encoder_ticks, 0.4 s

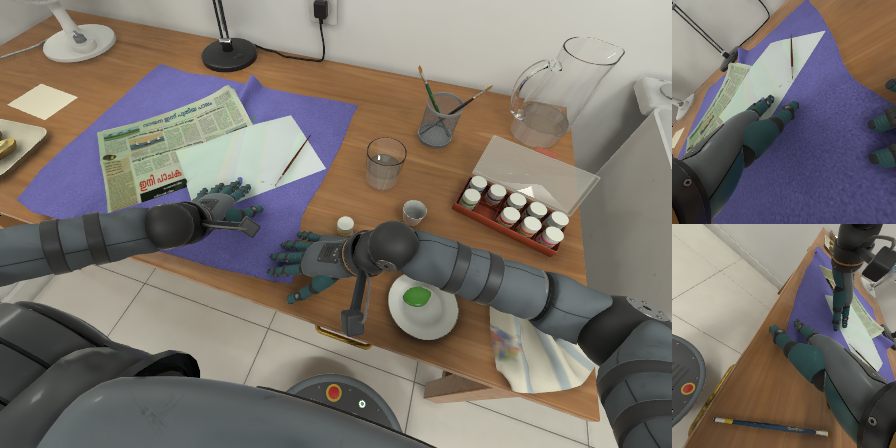R joints 56 16 -87 106 55 -59 0, 301 105 744, 2 -7 -100, 4 100 -7, 49, tips 69 88 87, 35 146 93, 5 157 97, -23 148 93, -49 124 82. L joints -20 79 -16 126 19 -56 77, 348 329 736, -1 3 -100, -95 -30 0, 49, tips 69 -88 87, 35 -146 93, 9 -158 96, -23 -148 93, -49 -124 82. Torso joints 654. Camera 117 23 1281, 50 17 -85, 32 -95 0
2682,2236,1061,3254,2672,1377,2049,49,69,88,87,35,146,93,5,157,97,-23,148,93,-49,124,82,1824,2943,1866,3482,2262,1408,2929,49,69,-88,87,35,-146,93,9,-158,96,-23,-148,93,-49,-124,82,654

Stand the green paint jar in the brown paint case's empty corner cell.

2684,2229,1057,3248,2673,1367,2051,46,68,88,87,34,145,94,6,153,102,-23,148,93,-49,124,82,1752,3115,1851,3409,2271,1590,3055,47,68,-88,87,34,-146,93,3,-154,101,-23,-148,93,-49,-124,82,654
